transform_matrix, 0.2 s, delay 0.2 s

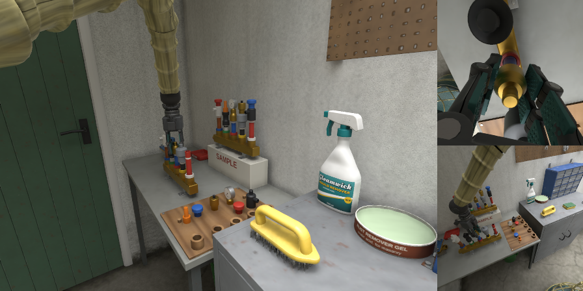R 879 -91 166, 0 0 -100, 29 -96 0, 33. Camera 15 -543 449, 92 27 -28, 27 -96 -4
matrix: 0.957 0.289 0.003 0.879 0.290 -0.957 -0.004 -0.091 0.002 0.005 -1.000 0.166; gripper: 0.033

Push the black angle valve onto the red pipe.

matrix: 0.957 0.290 0.002 0.879 0.290 -0.957 -0.010 -0.091 -0.001 0.010 -1.000 0.174; gripper: 0.048
